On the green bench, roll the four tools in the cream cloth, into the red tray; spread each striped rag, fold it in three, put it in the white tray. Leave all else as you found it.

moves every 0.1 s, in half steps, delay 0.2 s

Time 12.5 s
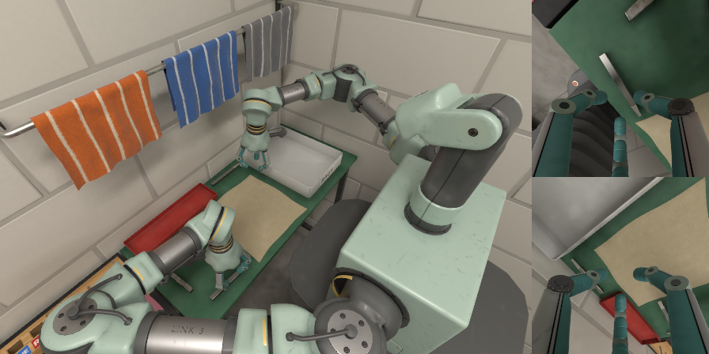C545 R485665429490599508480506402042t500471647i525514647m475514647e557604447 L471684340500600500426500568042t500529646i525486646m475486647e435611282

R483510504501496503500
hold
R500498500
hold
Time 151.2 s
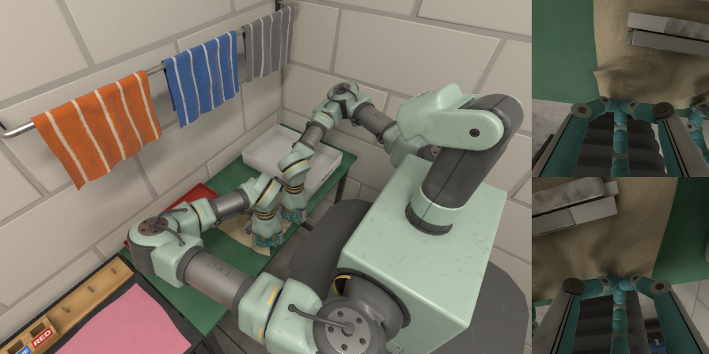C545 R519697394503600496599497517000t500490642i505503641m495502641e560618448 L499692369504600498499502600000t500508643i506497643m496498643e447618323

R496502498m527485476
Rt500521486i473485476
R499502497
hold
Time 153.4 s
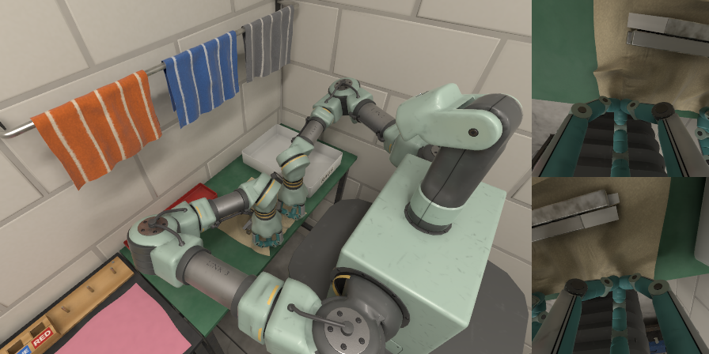C545 R519693395504600496599497517002t500489645i508503645m493503645e560614449 L499693369504600498499502600000t500508643i506497643m496498643e447618323

R501498498t500501500i500501500m500501500
Rt500491500i510506500m489506500
R502498496t500481500i518511500m482511500 L500496496503500499500
R502498494500498500500t500475500i524514500m476514500 L500496496506500496500
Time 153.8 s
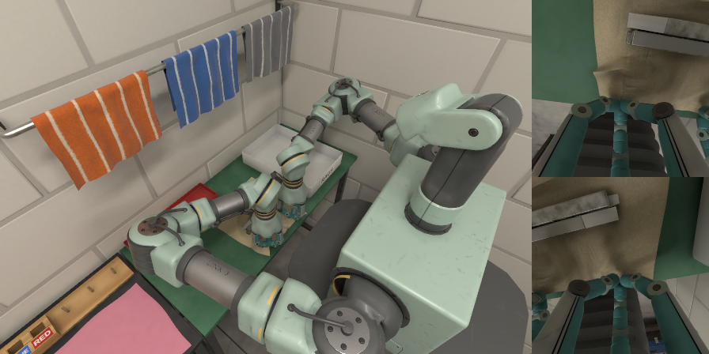C545 R519692395504600496599497517011t500485647i511506646m489506646e560614449 L499693369504600498499502600000t500508643i506497643m496498643e447618323

R504496491500496500500t500473500i525515500m474515500 L498496495507500494500
R504496491502494501500t500476500i522513500m477513500 L496496494508500492500
R505496489502494501500i515509500 L496496494509500493500
R505496489502494501500 L497496492509500493500
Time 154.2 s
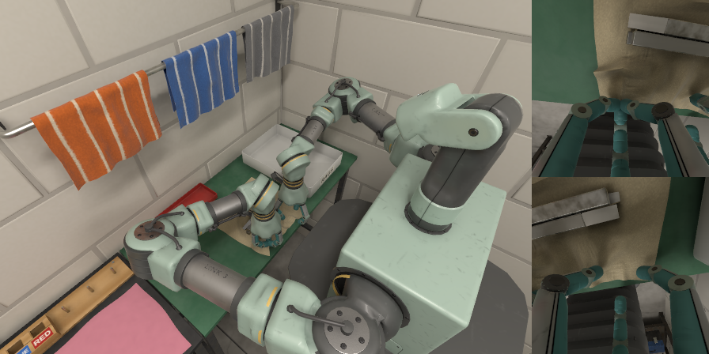C545 R519692394504600496598497518068t500457647i536521647m464521647e560614449 L498692368507600501499499600000t500508643i506497643m496498643e445619320

R505496489500494500500 L497496492509500493500
R505498489499494502500 L496496494509500493500
R507498490 L496496494512500492500
R507500490500496500500 L496496494512500492500
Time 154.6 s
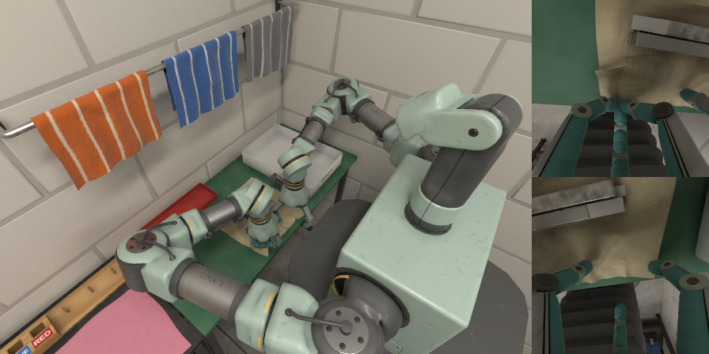C545 R520692393503600497598497522085t500449647i544525647m456525647e559614448 L497692368511599507499493600000t500508643i506497643m496498643e443621315

R507500490 L497496492510500491500
R507502490 L497494492509500493500
R507504490 L498494495509500493500
R508504492 L500496496507500494500
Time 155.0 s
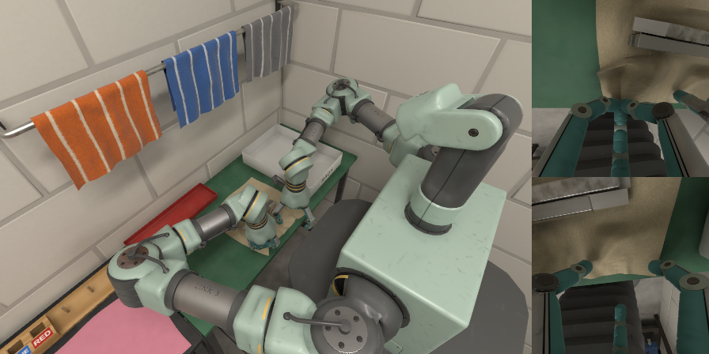C545 R520692391503600497597497524086t500449647i544525647m456525647e558614448 L497691367516598513498487599000t500508643i506497643m496498643e441623308

R505504493 L499498497506500496500
R504502495 L500498496503500497500
hold
hold
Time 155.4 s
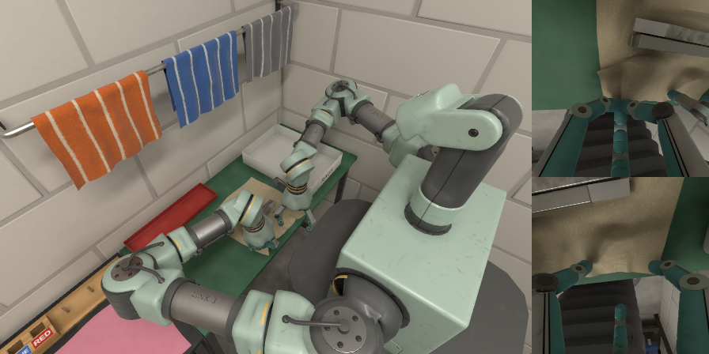C545 R521694391504600497597497524086t500449647i544525647m456525647e558615448 L496691367519597517498483599000t500507643i506497643m496498643e440624305

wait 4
R502500496 L504498502
R503502497 L506498507
R503506497501500503500 L510500508
R503506497 L510500508
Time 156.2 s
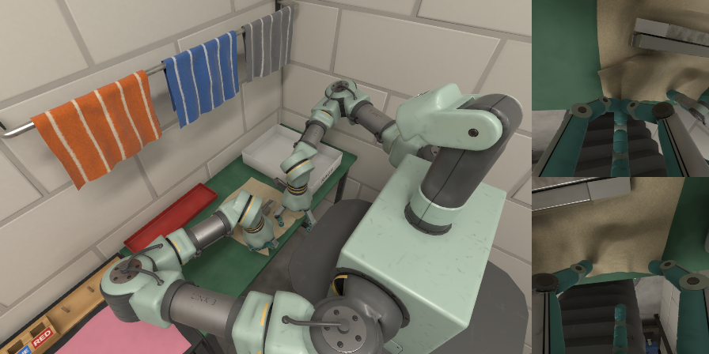C545 R521694390503600497597497524086t500449647i544525647m456525647e558616448 L497691367519597517498483599000t500507643i506497643m496498643e440625305

R503508497 L510500508
R504506495 L508500508
hold
R503500497 L504498502
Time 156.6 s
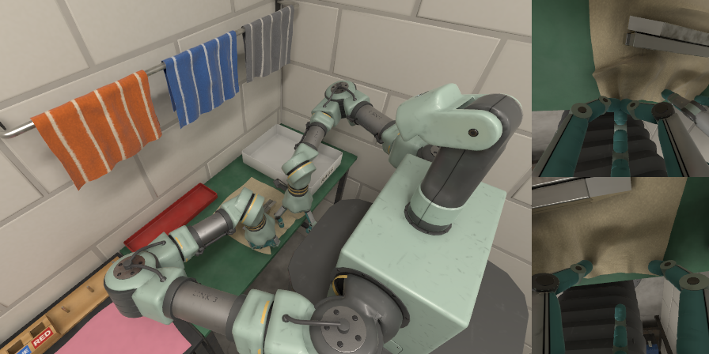C545 R522695390502600497597498524086t500449647i544525647m456525647e558617448 L498691369519597517498483599000t500507643i506497643m496498643e441625307

hold
hold
hold
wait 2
R501500498
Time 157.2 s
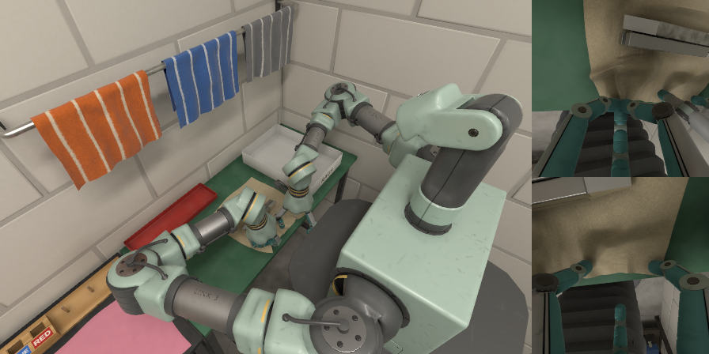C545 R522696390502600497597498524086t500449647i544525647m456525647e558617448 L498692369519597517498483599000t500507643i506497643m496498643e441625308

R501502498
hold
R501502498t500501500i499499500m501499500
Rt500505499i493496499m507496499
R501502498t500510499i488493499m512493499
R501502498t500512499i485491498m514492498
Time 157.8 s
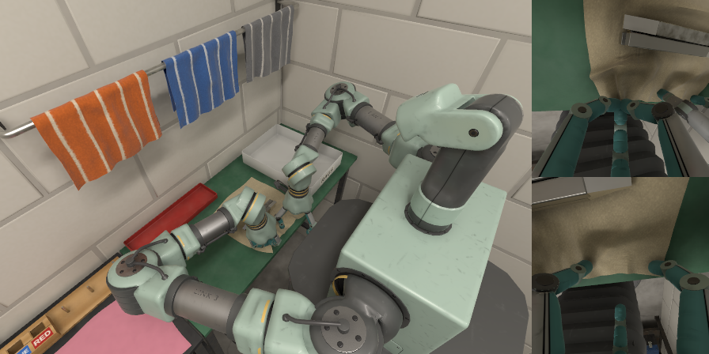C545 R522696390502600497597498524083t500450647i543525646m458524647e557617447 L498692369519597517498483599000t500507643i506497643m496498643e441625308

Ri490494499
Rt500507500i494496500
hold
R503502499m500500501
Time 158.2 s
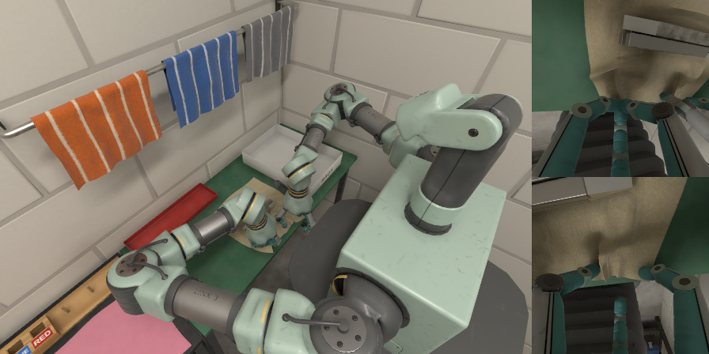C545 R522696390502600497597499524056t500461646i530517645m471517645e558618447 L498692369519597517498483599000t500507643i506497643m496498643e441625308

Rt500503500i500500501
hold
Rt500502500i501500501
Rt500499500i504502501m497502501
R501502498t500494500i509505501m492505501
Rt500490500i512507501m489506500
R501500498t500490500i512507501m491505500
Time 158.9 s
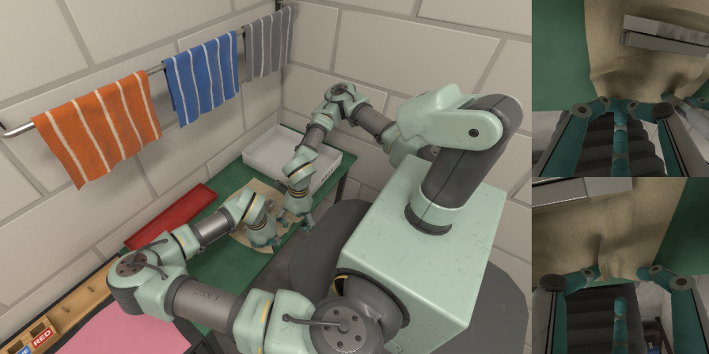C545 R522696390502600497597499523055t500462646i529517645m469518646e558618447 L498692369519597517498483599000t500507643i506497643m496498643e441625308

Rt500492500i512506501
Rt500494500i510505501
R503502499t500499500i509504501
Ri503501501m501500500
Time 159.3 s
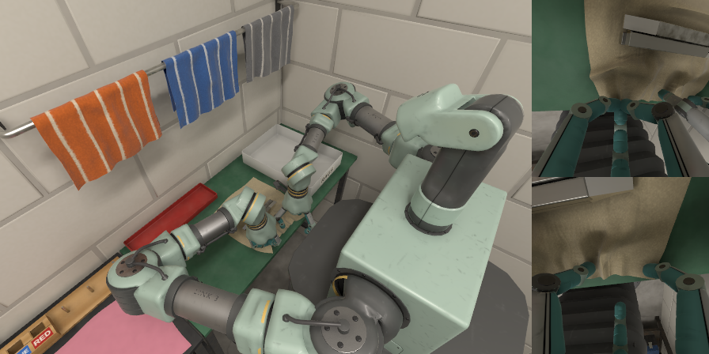C545 R521696390502600497597498524077t500452646i539523646m460523646e557617447 L498692369519597517498483599000t500507643i506497643m496498643e441625308

R503502499t500507500i492495500m507496499
R500502500t500513499i483490498m516491497
Rt500519497i475486494m522487494
R501500498i481489495m517490495
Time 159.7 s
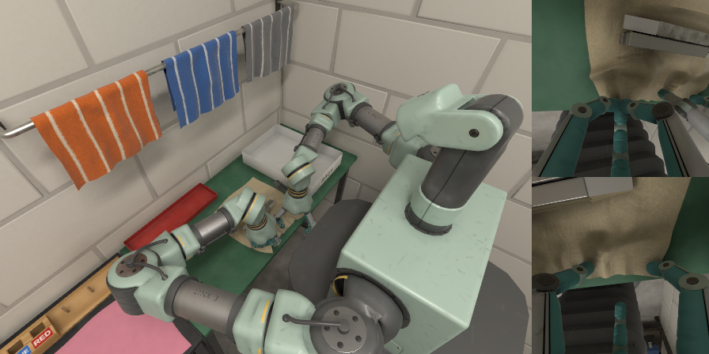C545 R521696390502600498597498524068t500456646i537521646m465520646e557617447 L498692369519597517498483599000t500507643i506497643m496498643e441625308

Rt500510499i490494498m509495499
R501498498t500487503i517510505m483510505
R501498498t500485503
hold
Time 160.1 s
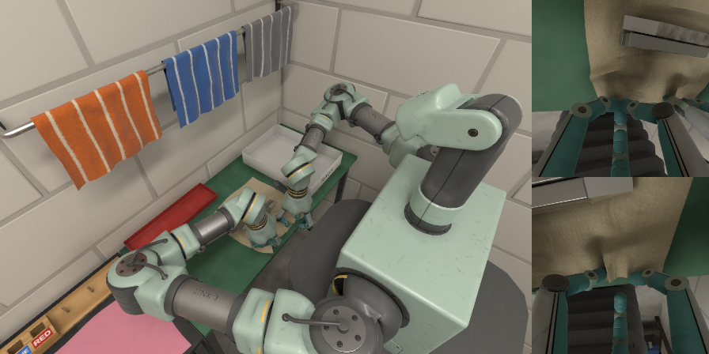C545 R521697390502600497597498524038t500469645i521512643m478513643e557618447 L498692369519597517498483599000t500507643i506497643m496498643e441625308

R503500499t500491501i510506501
Rt500494501i508504501
Ri508504501
Ri507505501
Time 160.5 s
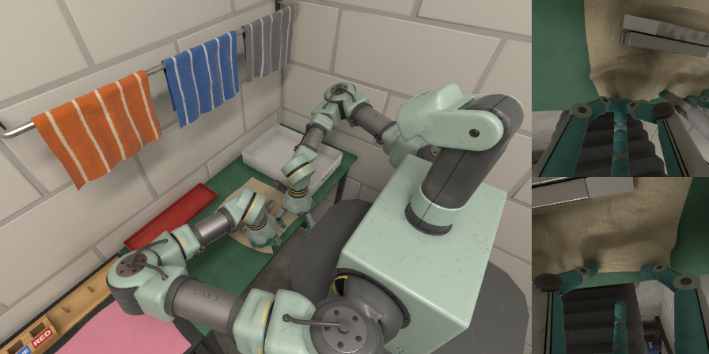C545 R521696390502600497597499524070t500456647i536520646m462522647e557617447 L498692369519597517498483599000t500507643i506497643m496498643e441625308

Rt500496500i507505501
Rt500497500i504504501m501499500
Rt500509500i493496501m508495500
Rt500512500i490495501m511494500
R503504499t500512500m511494500
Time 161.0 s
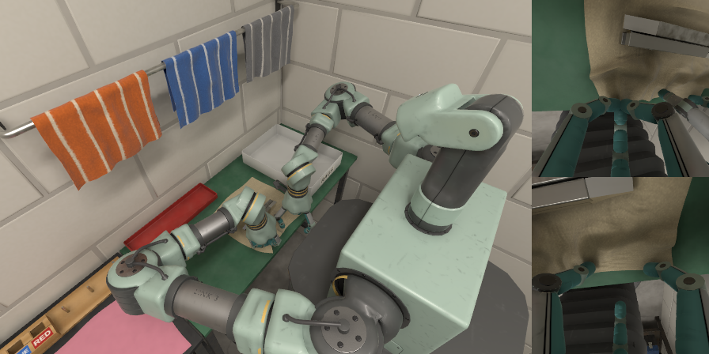C545 R521696390502600497597498524071t500455647i538522646m463521647e557617447 L498692369519597517498483599000t500507643i506497643m496498643e441625308

Rt500506500i495497500m505497500
Rt500506500i496497500m503498500
R502502496t500508498i491495498m509495497
Rt500519493i477487490m523487489
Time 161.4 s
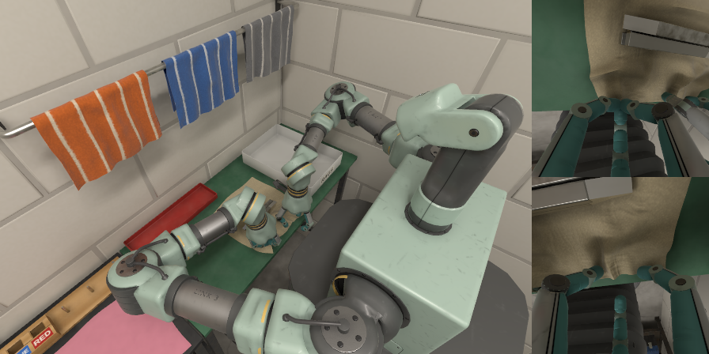C545 R521696390502600498597499524050t500466647i529517646m473516647e557617447 L498692369519597517498483599000t500507643i506497643m496498643e441625308

Rt500526488i469482482m532481481
Rt500518492i479487488m522487487
R501498498t500495502i504502502m496502502
Rt500474508i524516510m474517510
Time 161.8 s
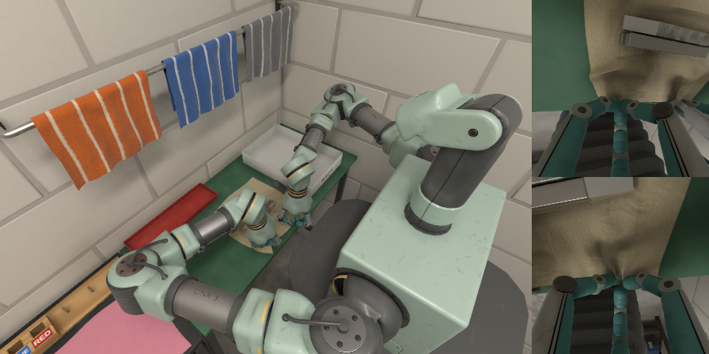C545 R521697390502600497597498524000t500489638i507502636m496501635e557618447 L498692369519597517498483599000t500507643i506497643m496498643e441625308

Rt500471508i528518510m469520511
Rm475515507
Rt500475503i496498500m504498500
Rt500487502i476487491m528484489
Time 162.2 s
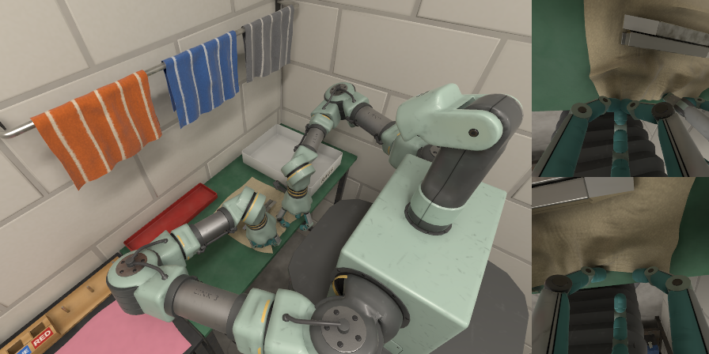C545 R521696390502600497597499524053t500465646i528515645m469518646e557618447 L498691369519597517498483599000t500507643i506497643m496498643e441625308

Rt500505499i462479479m542476477
Rt500518496i465480476m536479475
Rt500522494i478487485m522487485
Rt500501501i521516512m479516513
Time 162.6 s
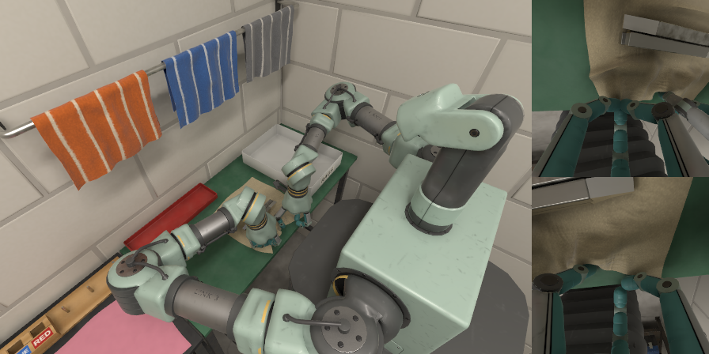C545 R521697390502600497597499524016t500463646i506499635m496498634e558618447 L498692369519597517498483599000t500507643i506497643m496498643e441625308

R501496498t500490503i529524512m470525513
hold
Rt500472502i501503502m497504502
R501502498t500486501i476487492m526486491
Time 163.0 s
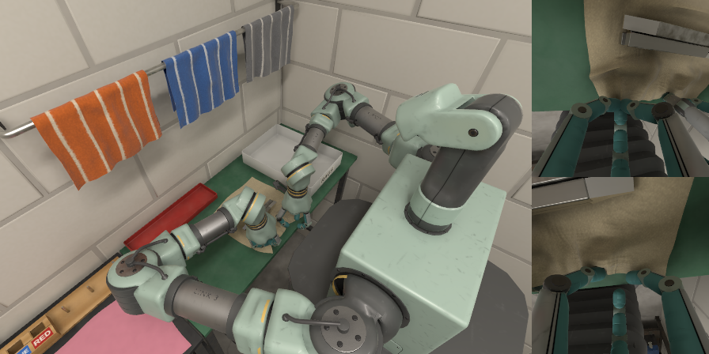C545 R521696390502600497597499524048t500464646i527514646m473515646e557618447 L498692369519597517498483599000t500507643i506497643m496498643e441625308

R500504500t500504499i461479480m541476478
Rt500523495i462478472m540477470
Rt500523494i476486481m525486481
Rt500504501i518515510m482515511
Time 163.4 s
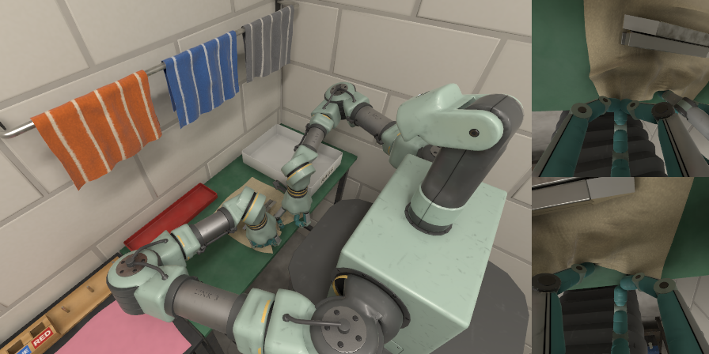C545 R521697390502600497597499524018t500461646i506498637m496497637e558618447 L498692369519597517498483599000t500507643i506497643m496498643e441625308

R501498498t500492503i528525510m469522511
Rt500490504i527523509
Rt500490503i518513503m481514503
Rt500477502i494498499m510498498
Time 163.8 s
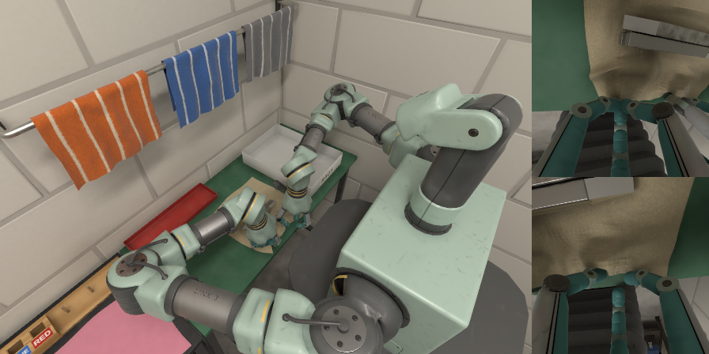C545 R521697390502600497597499524048t500466646i527514645m470513646e558618447 L498691369519597517498483599000t500507643i506497643m496498643e441625308

Rt500487502i475487491m530486489
Rt500504499i462479478m542477476
Rt500520494i463479474m537479473
Rt500508499i520512508m480512509
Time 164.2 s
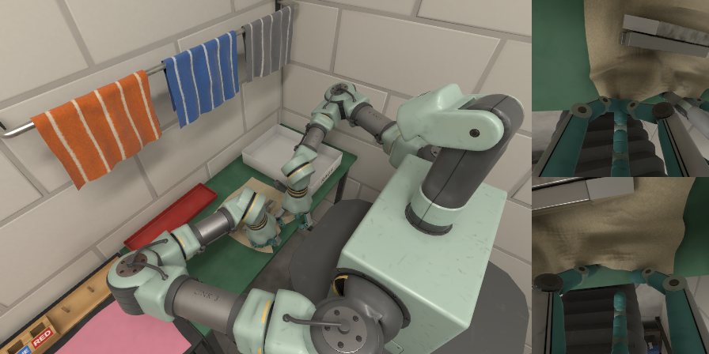C545 R521696390501600497597499524024t500456647i508504639m493503638e558618447 L498692369519597517498483599000t500507643i506497643m496498643e441625308

R501498498500500500500t500501501i527518511m471520512
R501494498t500494503m472519511
Rt500493502i515511503m484512503
Rt500496501i508508502
